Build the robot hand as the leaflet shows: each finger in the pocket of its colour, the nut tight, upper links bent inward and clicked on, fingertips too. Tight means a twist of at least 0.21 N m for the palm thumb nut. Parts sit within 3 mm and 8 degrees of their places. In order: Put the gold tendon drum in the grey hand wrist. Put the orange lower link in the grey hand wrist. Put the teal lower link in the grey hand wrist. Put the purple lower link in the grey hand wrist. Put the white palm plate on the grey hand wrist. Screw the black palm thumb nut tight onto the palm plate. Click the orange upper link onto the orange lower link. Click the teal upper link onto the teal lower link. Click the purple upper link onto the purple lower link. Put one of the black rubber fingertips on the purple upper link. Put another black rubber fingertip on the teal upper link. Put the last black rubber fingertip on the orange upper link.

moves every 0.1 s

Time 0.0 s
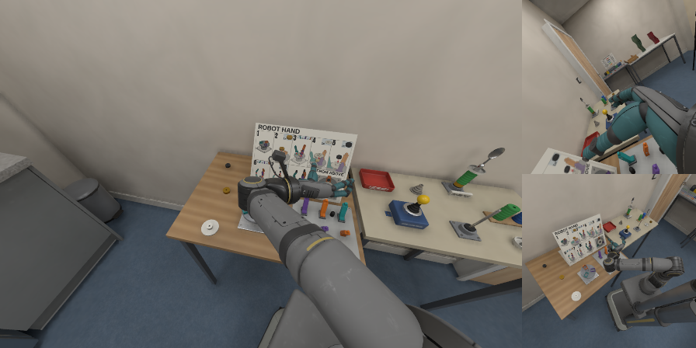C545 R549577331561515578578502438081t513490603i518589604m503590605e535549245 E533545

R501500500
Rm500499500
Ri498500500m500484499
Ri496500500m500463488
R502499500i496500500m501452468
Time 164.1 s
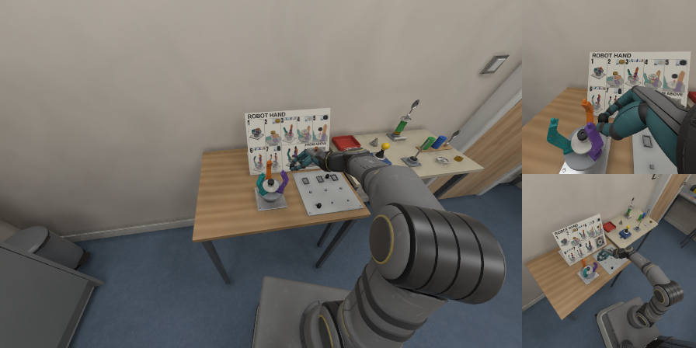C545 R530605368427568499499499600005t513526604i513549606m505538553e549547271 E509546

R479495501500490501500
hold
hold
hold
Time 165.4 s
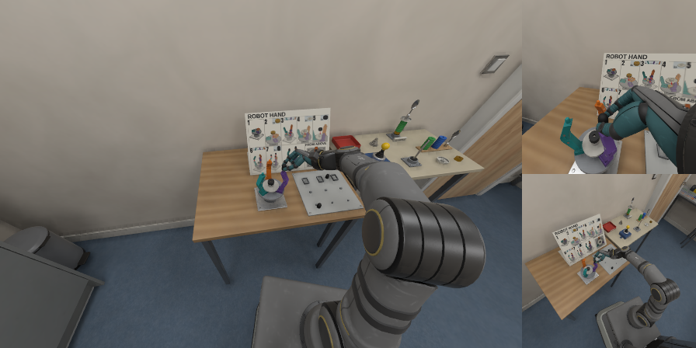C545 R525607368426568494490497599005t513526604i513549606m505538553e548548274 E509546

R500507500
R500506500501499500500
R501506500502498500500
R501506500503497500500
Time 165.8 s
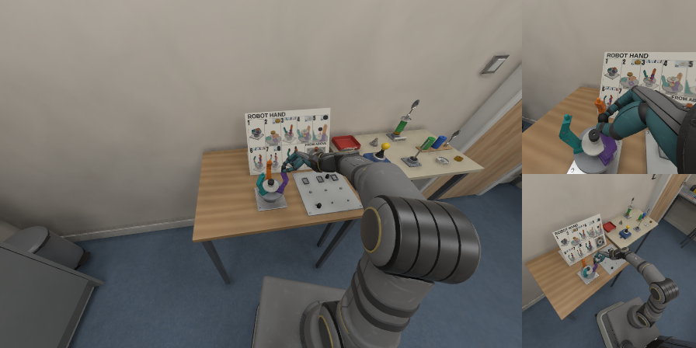C545 R525609368426567494489496599005t513526604i513549606m505538553e548548275 E509546

R501506500504497500500
R501506500503497500500
hold
hold
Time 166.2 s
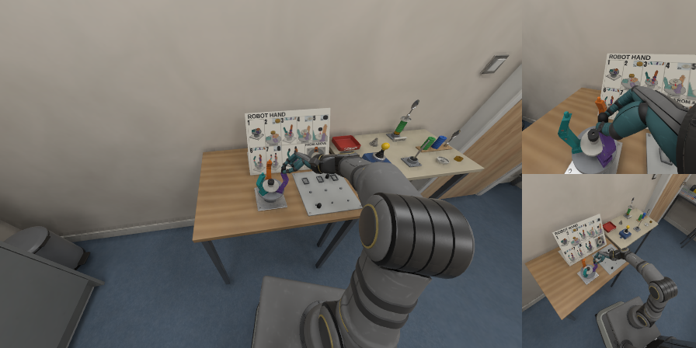C545 R525610368426567495486492599005t514527604i513550606m505538553e548548277 E509546

hold
hold
R500502500501499500500t501518494i504480491
R500503500t502528488i506471484
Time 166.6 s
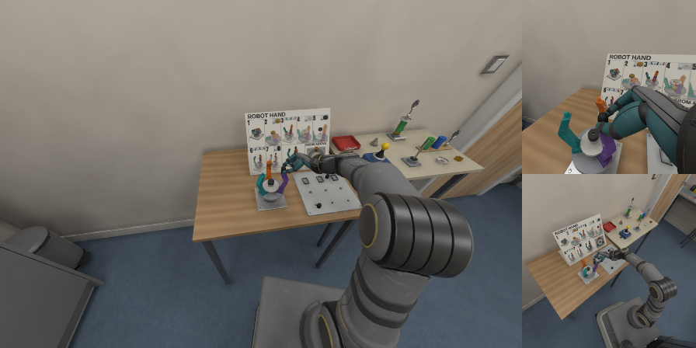C545 R525610368426567495485492599005t514527604i513549606m505538553e548548277 E509546

R500503500501499500500t502530486i507468482
R501503500501499500500t502531485
R501504500501498500500
R501506500502498500500e497502505
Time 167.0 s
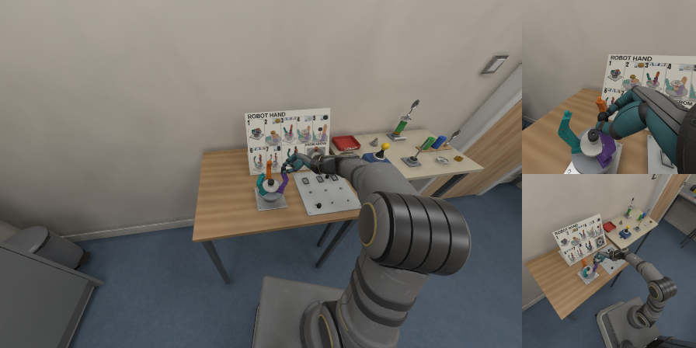C545 R525610368426567495484490598004t515527604i513549606m505538553e549549278 E509546

R501507500502498500500
R501508500502498500500
R501509500
R501510500t500529486i507468481
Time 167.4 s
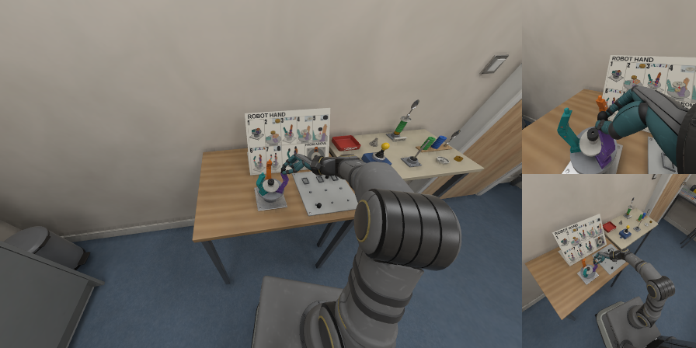C545 R525612368426567495482488598003t516528604i513550606m505538553e548549279 E509546

hold
hold
hold
R501502500t498522491i505474488
R501498500t499508498i502491497
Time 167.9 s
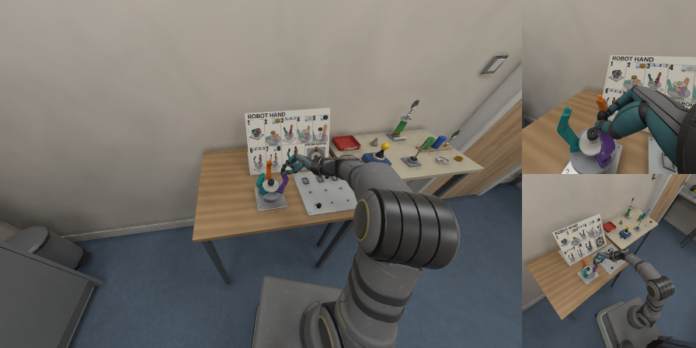C545 R525612368426567495482487598004t517528604i513550606m505538553e548549279 E509546

Rt500499500i500501500
R502497500t500499500i500501500
R508493500t500498500i499501500
R517489500500501500500t500498500i499501500
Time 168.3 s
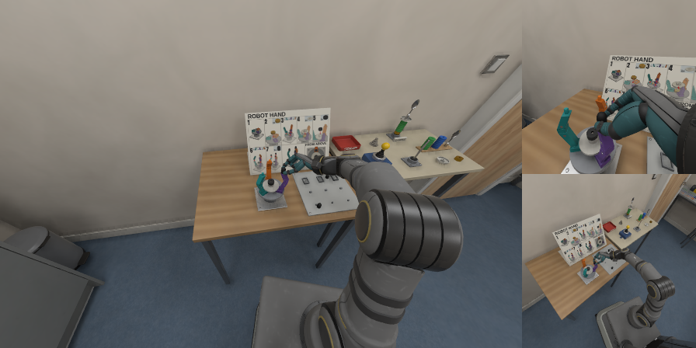C545 R526611368426568495482488598008t517525604i513553606m505538553e548549278 E509546

R530496496499506500500t499495500i499506499m500500501
R542508491498511500500t498492500i500509499m500501503
R551525486496517500500t497494500i500507499m500499506
R557537482496522500500m500497505
